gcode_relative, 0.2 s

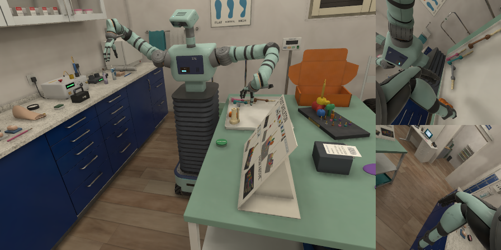R 392 -401 396, 0 0 -100, 100 0 0, 81, tips 13 -10 103, 18 89 104, 3 90 105. L 322 396 117, -17 -11 -98, 79 58 -20, 72, tips 13 3 104, 18 -81 105, 3 -81 105. Base. Camera 1633 438 600, -86 -27 -44, -27 96 -8

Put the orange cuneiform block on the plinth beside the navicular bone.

T2 G91 G1 X-1.9 Y-20.1 Z-4.4 A-0.3 B0.4 C7.9 S71.7
